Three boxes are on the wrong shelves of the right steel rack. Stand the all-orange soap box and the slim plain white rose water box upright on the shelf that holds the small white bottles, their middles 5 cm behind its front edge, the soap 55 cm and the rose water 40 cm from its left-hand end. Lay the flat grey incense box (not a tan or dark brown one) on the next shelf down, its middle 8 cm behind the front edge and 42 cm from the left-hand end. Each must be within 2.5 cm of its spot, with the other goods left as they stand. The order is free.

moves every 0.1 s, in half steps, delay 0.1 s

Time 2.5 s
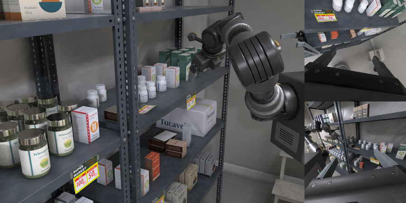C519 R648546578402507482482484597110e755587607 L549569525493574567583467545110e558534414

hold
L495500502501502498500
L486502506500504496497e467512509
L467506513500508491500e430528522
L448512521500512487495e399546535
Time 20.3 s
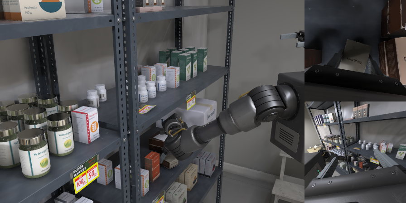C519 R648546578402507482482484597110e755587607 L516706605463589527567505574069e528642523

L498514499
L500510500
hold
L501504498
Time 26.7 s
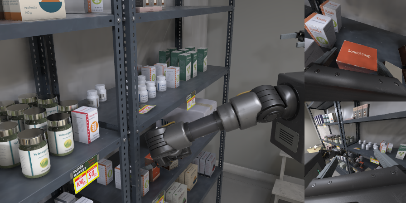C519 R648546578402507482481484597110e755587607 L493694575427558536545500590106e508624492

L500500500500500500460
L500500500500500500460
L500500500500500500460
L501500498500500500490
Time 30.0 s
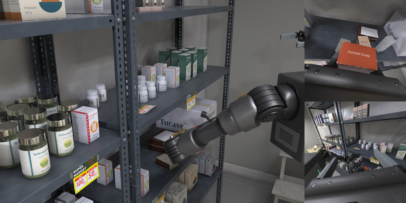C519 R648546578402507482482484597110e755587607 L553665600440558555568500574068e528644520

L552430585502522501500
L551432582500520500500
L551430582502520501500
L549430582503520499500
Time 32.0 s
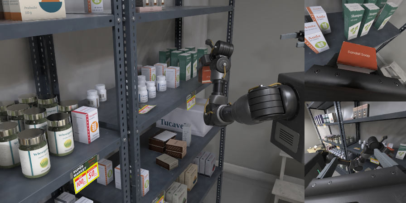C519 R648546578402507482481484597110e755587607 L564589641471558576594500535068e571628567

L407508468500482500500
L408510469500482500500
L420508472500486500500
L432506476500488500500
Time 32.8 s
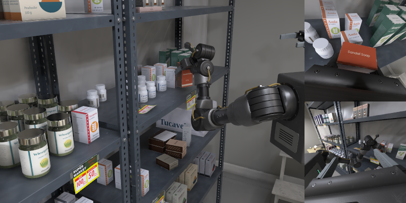C519 R648546578402507482482484597110e755587607 L538592632460558571587500549068e559631561

hold
L501498498
hold
hold
L501506498e490504493
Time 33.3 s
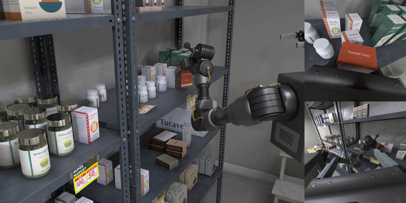C519 R648546578402507482481484597110e755587607 L538592632460558571587500549068e559631561

L503512499e490510489
L501520498e495516487
L501522498e501518489
L501518498e500514491
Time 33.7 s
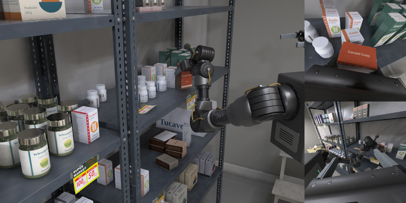C519 R648546578402507482481484597110e755587607 L538595632460558571587500549068e557633559

L501510498e501508494
Le501504498
hold
hold
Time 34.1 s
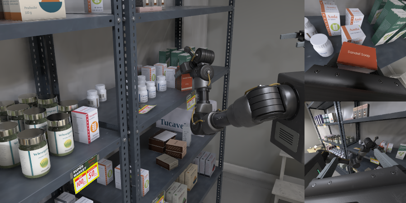C519 R648546578402507482481484597110e755587607 L538597632460558571587500549068e557634558

hold
hold
L500502500500498500528
hold
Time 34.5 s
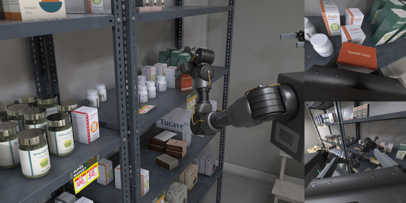C519 R648546578402507482482484597110e755587607 L538597632460558571587500549068e557634558

hold
hold
hold
hold
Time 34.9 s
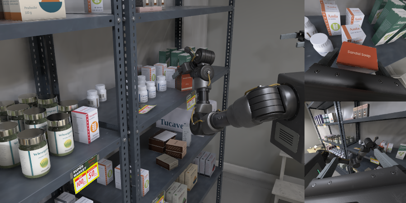C519 R648546578402507482481484597110e755587607 L538597632459558571587500550096e557635558

L503498495
L507498486
L517500470
L526500455
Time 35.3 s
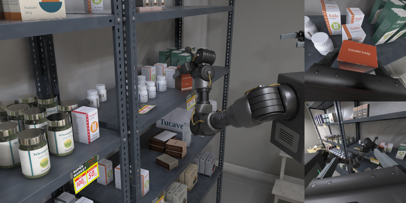C519 R648546578402507482481484597110e755587607 L539597630459558571587500550096e557635558

L539500452502502501500
L552502461505506503500
L568504484512512503500
L583506511517518506500
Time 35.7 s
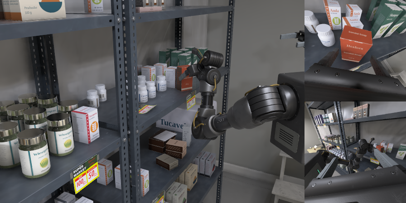C519 R648546578402507482481484597110e755587607 L550597621461554575589499546096e560640555

L595508533522522509500
L603510543524524510500
L601508544524524510500
L595506542524524510500
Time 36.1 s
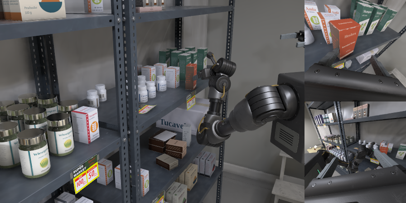C519 R648546578402507482481484597110e755587607 L567598628469541586594499534096e564645553

L581506535523520507500
L557504525515516505500
L532502516510510503500
hold
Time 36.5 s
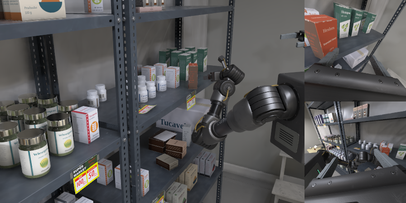C519 R648546578402507482482484597110e755587607 L583599634479527594598500522096e558645550

hold
hold
hold
R500504500 L500504500
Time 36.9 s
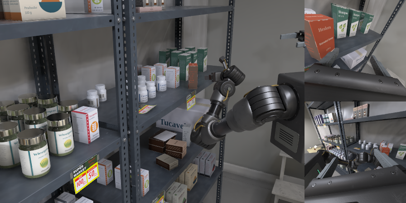C519 R648546578402507482482484597110e755587607 L583599635480526594598499521096e557645550

R500510500e500510500 L500510500e498508499
R500518500e500518500 L500520500e500520500
R500526500e500528500 L500526500e504530502
R500534500e500534500 L500534500e502536501
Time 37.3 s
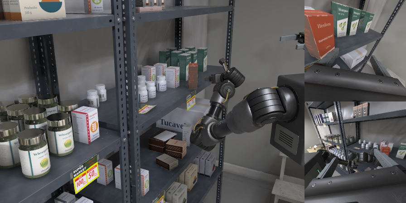C519 R648549578402507482481484597110e755589607 L583602635480526594598499521096e557647550

R500542500e500542500 L500540500e500540500
R500548500e500548500 L500548500e495544497
R500554500e503552499 L500554500e489544495
R498554499e503552499 L500554500e489544495
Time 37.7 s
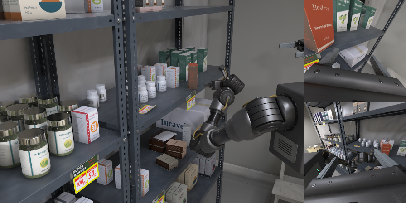C519 R648560578402507482482484597110e755600607 L583613635480526594598499521096e556657549

R500548500e500548500 L498548499e496546498
R500544500e500546500 L500546500e503548499
R500544500e500546500 L500546500e503546499
R500542500e500542500 L500540500e500542500
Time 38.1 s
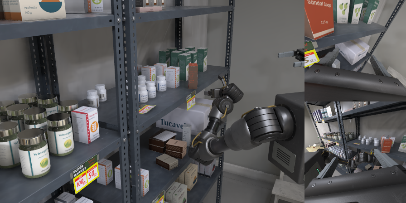C519 R648568578402507482482484597110e755608607 L583622635480526594598499521096e555664549

R501542498e500542500 L498540499e500542500
R501542498e500542500 L501542498e502544501
R500544500e500544500 L501544498e500544500
R500542500e500542500 L500542500e502544501
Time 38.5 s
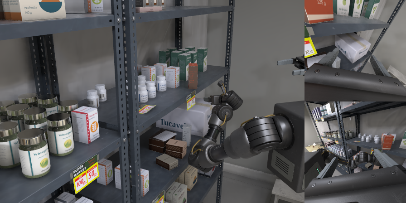C519 R648577578402507482482484597110e755617607 L583630635480526594598499521096e555673549

R500544500e500544500 L500544500e498544499
R500544500e500544500 L500544500e500544500
R500544500e500544500 L500544500e500544500
R500540500e500542500 L500540500e504544502
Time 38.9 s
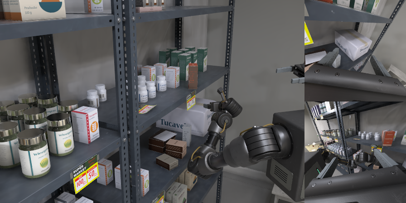C519 R648586578402507482482484597110e755626607 L583639635480526594598499521096e555682549

R501544498e500544500 L500544500e500544500
R499544497e500544500 L500544500e500544500
R498546499e500546500 L500546500e496544498
R500542500e500544500 L500544500e500544500
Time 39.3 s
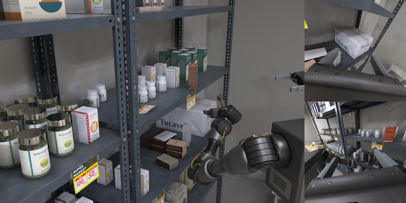C519 R648596578402507482482484597110e755637607 L583650635480526594598499521096e555693549

R500546500e500546500 L500544500e500544500
R500542500e500542500 L501542498e502544501
R500542500e500542500 L501542498e502544501
R500544500e500544500 L500544500e500546500
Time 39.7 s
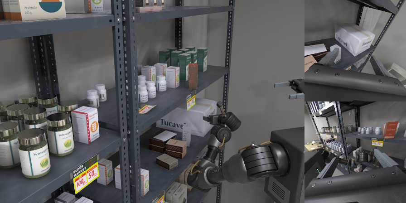C519 R648605578402507482482484597110e755646607 L583658635480526594598500521096e555702549

R500544500e500546500 L500544500e502546501
R500544500e500546500 L500544500e500546500
R501546498e500546500 L500546500e500546500
R501548498e500546500 L498546499e498546499
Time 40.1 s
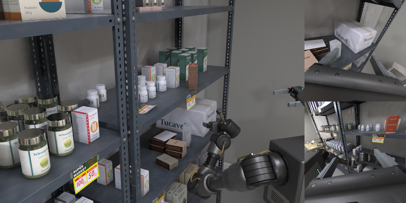C519 R648615578402507482481484597110e755655607 L583668635480526594598499521096e555711549

R500546500e500546500 L500546500e500546500
R500546500e500546500 L500546500e500546500
R500544500e500544500 L500544500e502546501
R500542500e497542501 L500542500e505546503
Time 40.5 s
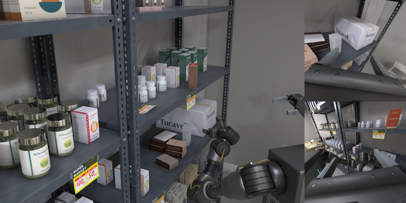C519 R648624578402507482482484597110e755665607 L583677635480526594598499521096e555720549

R500534500e497536501 L501536498e511546505
R498526499e497528501 L500528500e513540506
R498520499e497520501 L500518500e507526503
R501512498 L500510500e502512501
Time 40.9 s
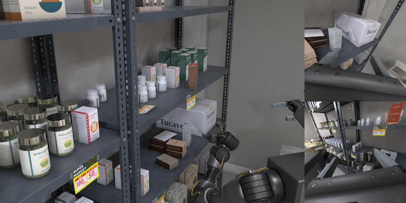C519 R648630578402507482481484597110e755671607 L583683635480526594598499521096e557729550

R501504498 Le498502499
hold
hold
hold
L499498506500498500500
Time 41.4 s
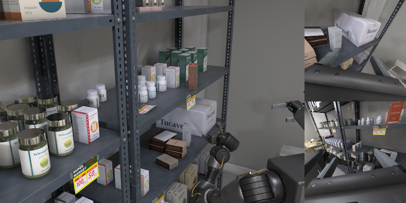C519 R648630578402507482482484597110e755671607 L583684635480526594598499521096e557729550

L498492514499492502497
L494486526501486503500
L489482537501478503500
L483478545500472504500
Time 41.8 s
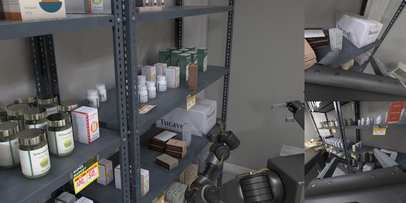C519 R648630578402507482482484597110e755671607 L583682638475525593596500526093e551721553

L477472551502468505497
L470476548504466506500
L462480542506464505500
L452486535506464505500
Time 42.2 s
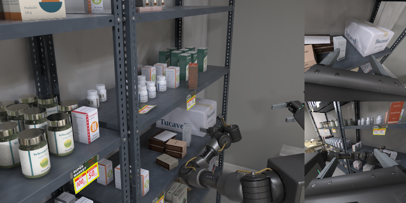C519 R648630578402507483482484597110e755671607 L578677647454522586588503547090e545699562

L448490530506464505500
L445494527507462508500
L446494525507464508500
L445496522508464506500
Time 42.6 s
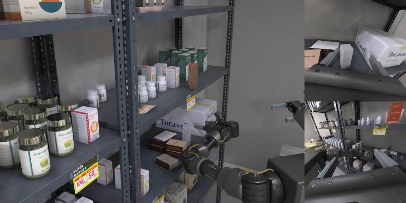C519 R648630578402507482482484597110e755671607 L566675655429514569570504571090e548681568

L443496521506464505500
L446496520506464505500
L448496521506466505500
L456498518506470505500
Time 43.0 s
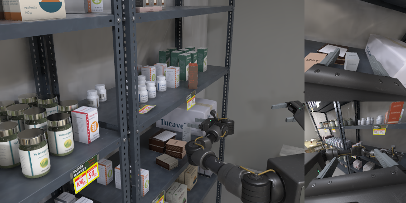C519 R648630578402507483482484597110e755671607 L556674659415509552552503585090e553676571

L464498514505476504500
L476500508503482504500
L486500506502488501500
L494500504
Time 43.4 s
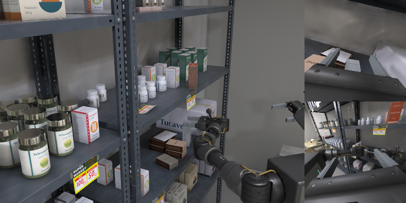C519 R648631578402507482482484597110e755671607 L548673662406504535535500594090e563672575

hold
hold
hold
hold
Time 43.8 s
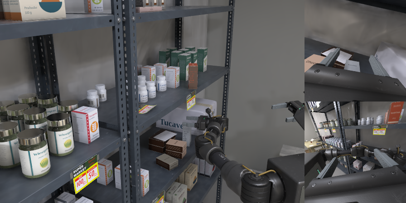C519 R648631578402507482482484597110e755671607 L547673663406504533533500594090e563671575

hold
L502502501
hold
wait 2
L498508499
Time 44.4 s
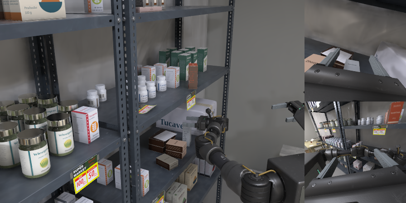C519 R648631578402507482482484597110e755671607 L547674663406504533533500594090e564672575

L496516500
L491530500
L488538501502500501500
L488542501
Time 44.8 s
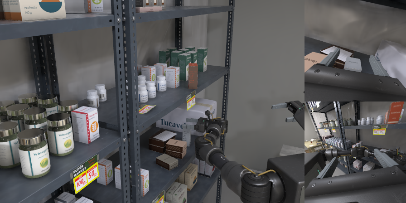C519 R648631578402507482482484597110e755671607 L546679663406504533533500594090e563674575

L490536502
L493524501
L496514500
L498506499
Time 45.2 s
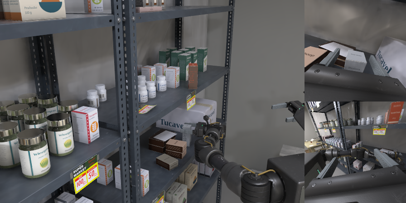C519 R648631578402507482482484597110e755671607 L544685663406503534534500594090e563677575

hold
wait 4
L501498498
hold
hold
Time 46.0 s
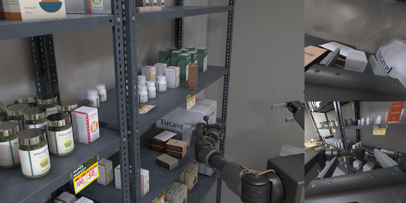C519 R648631578402507482482484597110e755671607 L544685663406503534534500594090e563677575

L498500499
hold
L500500500500500500460
L500500500500500500460
L500500500500500500460
L500500500500500500460
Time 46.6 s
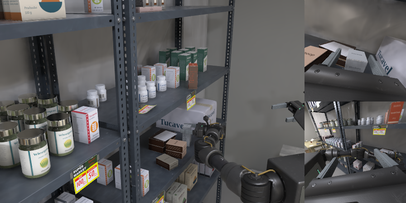C519 R648631578402507482482484597110e755671607 L544685663406503534534500594076e563677575

L500500500500500500460
L500498500500500500460
L500498500500500500490
L500498500500500500490
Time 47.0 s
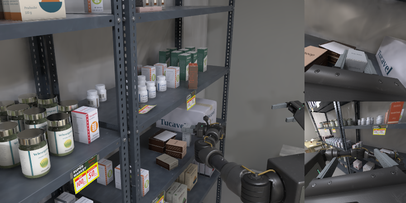C519 R648631578402507482482484597110e755671607 L544685663406504533534500594044e563677575

L501498498500500500490
L501490498
L500482500
L498476499
L501478498
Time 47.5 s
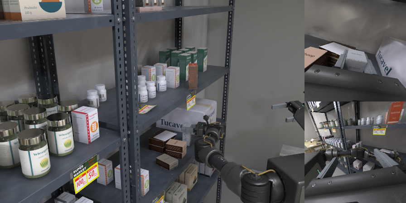C519 R648631578402507482481484597110e755671607 L544683663406504533533500594044e563675575

L501484498
L500494500
hold
hold
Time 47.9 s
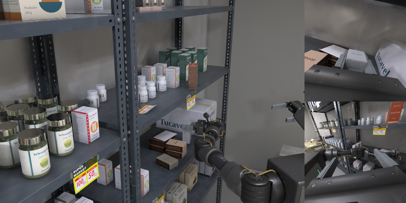C519 R648631578402507482482484597110e755671607 L544680663406504533533500594044e562674575

hold
L507496495500504500500
L514490489500508500500
L523482480500516500500
L533474474500522500500
